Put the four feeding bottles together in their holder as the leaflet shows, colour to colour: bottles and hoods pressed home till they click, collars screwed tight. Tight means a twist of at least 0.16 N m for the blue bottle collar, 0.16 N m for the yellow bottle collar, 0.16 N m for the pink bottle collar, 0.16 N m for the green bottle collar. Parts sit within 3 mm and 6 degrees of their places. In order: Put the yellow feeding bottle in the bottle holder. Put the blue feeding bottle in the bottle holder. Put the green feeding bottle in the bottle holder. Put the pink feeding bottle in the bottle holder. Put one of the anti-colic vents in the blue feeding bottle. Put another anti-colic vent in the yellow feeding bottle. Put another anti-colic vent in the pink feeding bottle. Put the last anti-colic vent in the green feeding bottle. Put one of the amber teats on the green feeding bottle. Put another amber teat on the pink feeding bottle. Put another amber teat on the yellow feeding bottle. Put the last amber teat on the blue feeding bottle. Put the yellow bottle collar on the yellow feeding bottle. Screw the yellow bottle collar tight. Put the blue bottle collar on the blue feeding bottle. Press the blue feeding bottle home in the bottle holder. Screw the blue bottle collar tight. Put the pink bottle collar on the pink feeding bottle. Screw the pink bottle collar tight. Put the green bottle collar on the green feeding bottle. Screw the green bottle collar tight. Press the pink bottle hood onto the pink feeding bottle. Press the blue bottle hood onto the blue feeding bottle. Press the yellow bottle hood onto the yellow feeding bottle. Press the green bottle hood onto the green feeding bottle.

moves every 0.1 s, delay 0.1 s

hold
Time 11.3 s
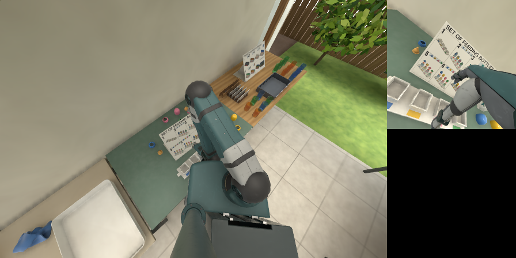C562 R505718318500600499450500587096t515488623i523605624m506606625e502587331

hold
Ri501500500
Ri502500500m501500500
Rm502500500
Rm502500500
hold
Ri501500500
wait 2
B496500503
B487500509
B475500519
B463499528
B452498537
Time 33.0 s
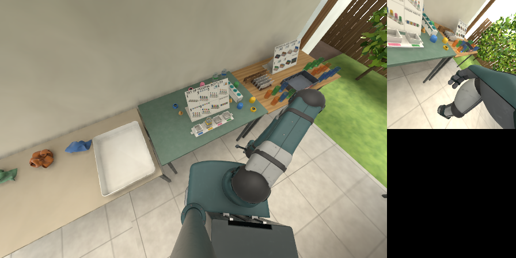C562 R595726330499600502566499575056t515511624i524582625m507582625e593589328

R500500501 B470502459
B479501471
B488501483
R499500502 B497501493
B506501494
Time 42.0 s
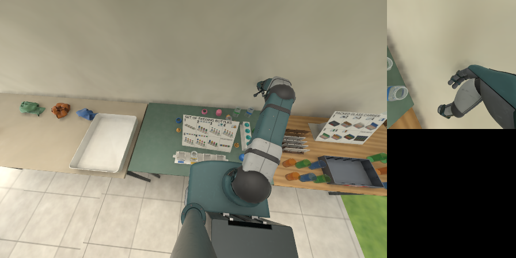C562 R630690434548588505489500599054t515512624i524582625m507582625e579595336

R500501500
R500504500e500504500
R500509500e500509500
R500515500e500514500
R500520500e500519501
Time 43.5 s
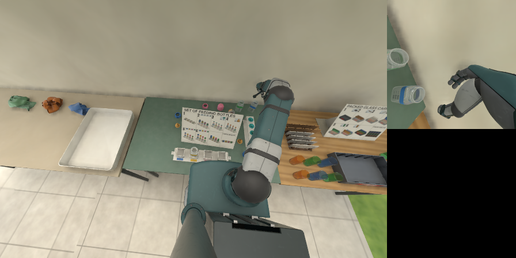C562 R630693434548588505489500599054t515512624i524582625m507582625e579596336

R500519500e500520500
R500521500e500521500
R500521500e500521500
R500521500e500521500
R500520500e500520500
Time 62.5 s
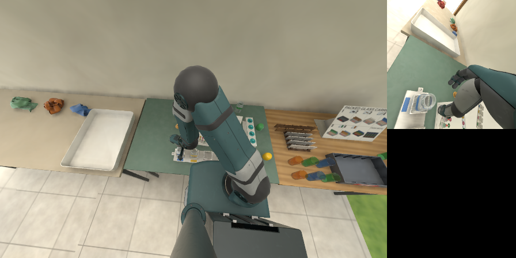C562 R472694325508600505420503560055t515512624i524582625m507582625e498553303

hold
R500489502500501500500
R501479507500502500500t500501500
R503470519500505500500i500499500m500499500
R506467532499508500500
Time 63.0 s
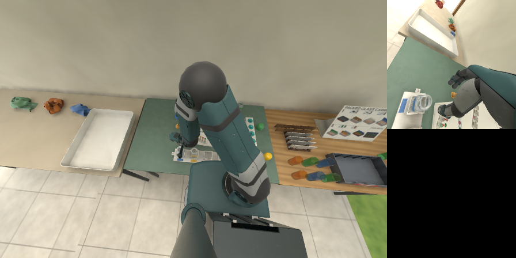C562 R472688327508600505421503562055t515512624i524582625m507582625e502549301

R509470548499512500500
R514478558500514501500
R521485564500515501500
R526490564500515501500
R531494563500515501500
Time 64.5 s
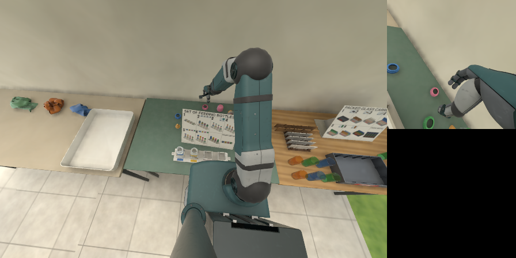C562 R523678409504600499484502599054t515512624i524581625m507581625e534556325

R561510533501512500500
R563510529501512500500
R564511526501512500500
R565511524501512500500
R566511521501511500500
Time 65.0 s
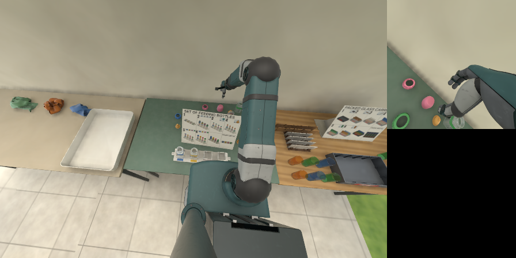C562 R554683425502600498506501600054t515512624i524581625m507581625e548567333

R567511517501511500500
R567511514501511500500
R566511512501511500500
R562510509501510500500
R549509505501508500500
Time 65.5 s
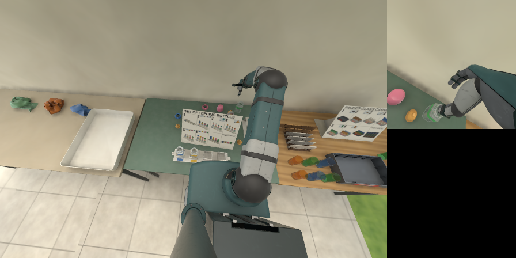C562 R588688434501600499526501596054t515512624i524581625m507581625e563581338

R534506502501505500500
R518503501
R507501500
hold
hold
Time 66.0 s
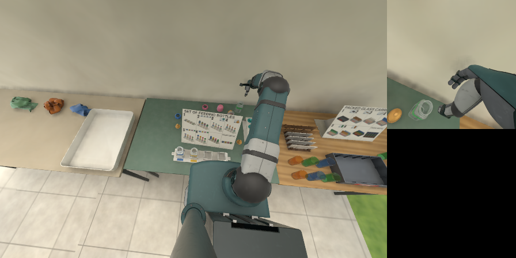C562 R600690435501600499532500595054t515512624i524581625m507581625e570588338

hold
R500504500500500500500e500504500
R500512500e500511500
R500520500e500518500
R500525500e500523501
R500523500e500522500
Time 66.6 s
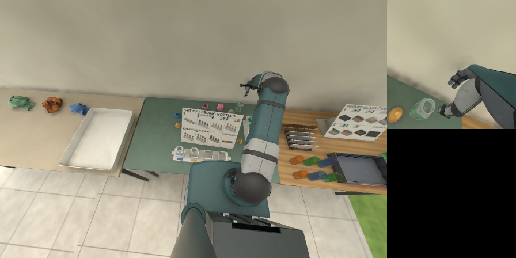C562 R600692435501600499532500595054t515512624i524581625m507581625e570588338

R500521500e500521500
R500519500e500520500
R500519500e500519500
R500518500e500518500
R500518500e500518500
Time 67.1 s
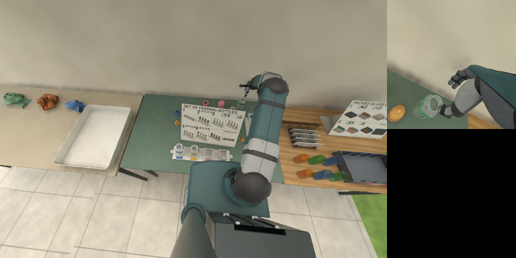C562 R600693435501600499532500595054t515512624i524581625m507581625e570588338

R500518500e500518500
R500516500e500517499
R500510500e500513498
hold
hold
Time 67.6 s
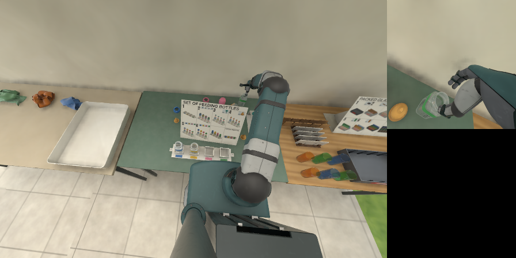C562 R600690435501600500532500595054t515512624i524581625m507581625e570587338

hold
hold
hold
R499507495500499499500
R498513491
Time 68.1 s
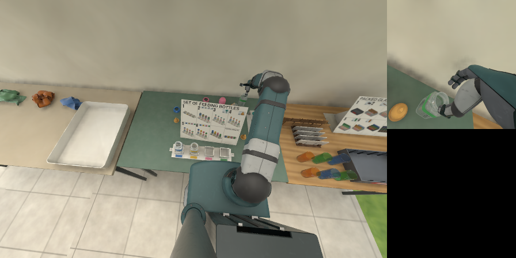C562 R600690435501600500532500595054t515512624i524581625m507581625e570588338

R498515493500499499500
R499514497t500505500i500495500m500495500
R499509500
R500504500t500505500i500495500m500495500
Rt500504500i500496500m500495500
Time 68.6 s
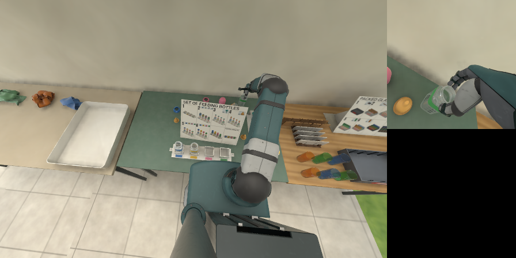C562 R600697432502600500531500595046t515516624i524577625m507577625e570590338

Rt500504500i500496500m500495500
Rt500504500i500496500m500495500
Rt500499500i500496501m500501500
Rt500501500i500501501m500499500
Rt500504499i500501500m500498499
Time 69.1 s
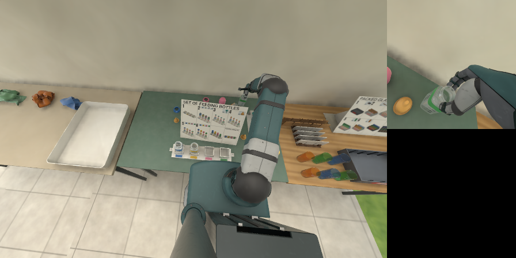C562 R600697432502600500531500595040t515518624i524572626m507574626e570590338

hold
Ri500498499m500497499
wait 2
R500489500t501512499i500496500m500493499
R500477500t502524495i499490498m499488497
R500464500t503536489i498483496m499482494
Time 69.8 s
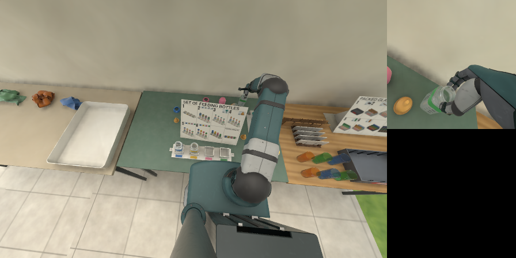C562 R600696432502600499531500595038t515519624i524573625m507573625e570589338

R500460500t503536487i498482495m499481493
R500465500t503537486i498481495m499479492
R500476500
R500488500
R500496500
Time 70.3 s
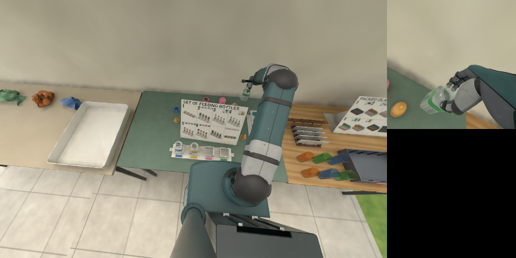C562 R600678432502600500531500595035t516522624i524572625m506573625e569577334

hold
hold
B496500500
B486500500
B471500500
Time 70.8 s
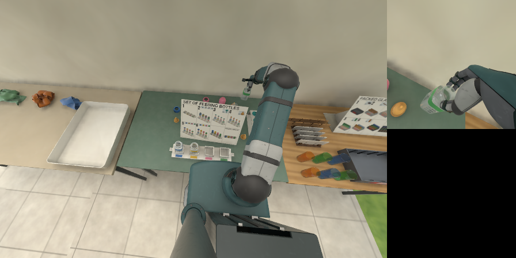C562 R600678432502600499531500595035t515522624i524572625m505573625e569577334

B457500500
B447500500
B441500500
B440500500
B444500500
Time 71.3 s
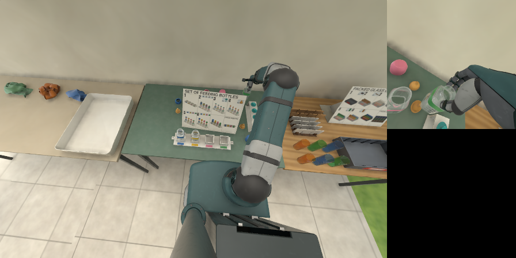C562 R600678432502600499531500595035t515522624i524572625m505573625e569577337

B453500500
B465500500
B479500500
hold
R500501502
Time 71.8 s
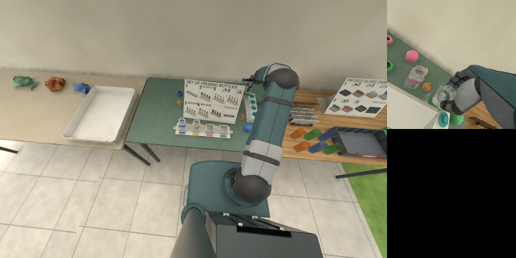C562 R600677432502600500531500595035t515522624i524572625m505573625e569577335

hold
hold
hold
R507497488500502500500
R514495476500504500500
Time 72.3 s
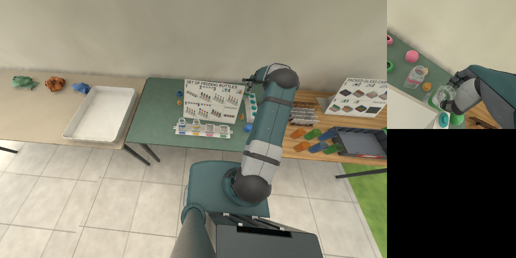C562 R600677432502600500531500595035t515522624i524572625m505573625e569577334

R518492460500505500500
R517490449500506500500
R509489441500506501500
R497489437499505501500
R481490439t502536487
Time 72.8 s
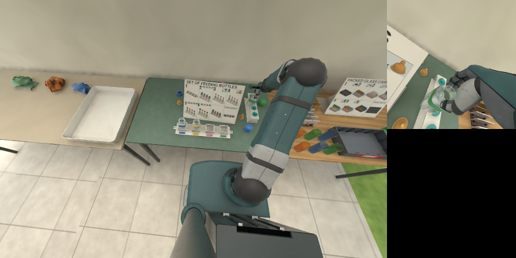C562 R606673407501600500541499591035t515522624i524572625m505573625e571561323

R467491444499499501500
R455492452499496500500
R447494459499494501500
R442497464499492501500
R440500467499490501500
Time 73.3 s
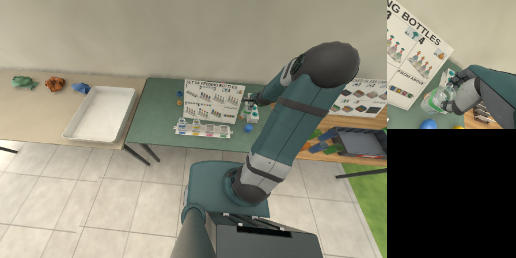C562 R586668381501600501536499593035t514522624i525572625m505573625e562544308

R439504469499489501500
R440510470499488501500
R450519476499490501500
R463526483499492501500
R478529491
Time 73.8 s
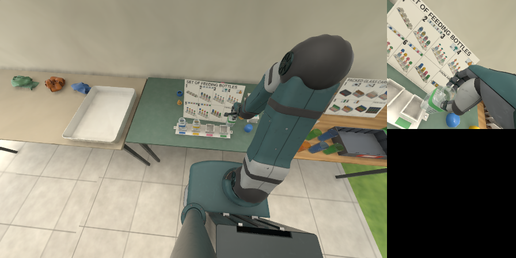C562 R559674366501600500518500598035t514522624i525572625m505573625e552539304

R489526496500498501500
R495515499
R498505500t505536487i497481495
hold
hold
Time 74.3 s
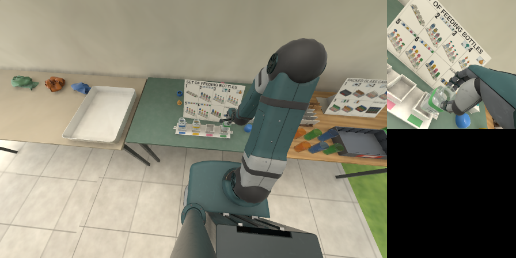C562 R555682364500600500515500599035t514522624i524572625m505573625e551545313

R497505499500497498500
R495512498500494497500
R496518498
R498521499
R500520500
